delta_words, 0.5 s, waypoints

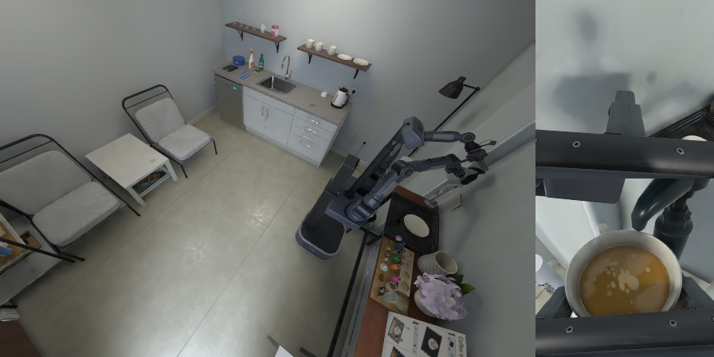R 1388 833 779, 81 57 10, 13 0 -99, 97. L 1447 730 728, 41 41 -81, -89 0 -45, 0. Base. Camera 2167, 7 79 61, 100 -9 0

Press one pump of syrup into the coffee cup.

R up 1 tipaway 0 close 13 L right 1 up 36 tipaway 1 tipleft 1 B500500500
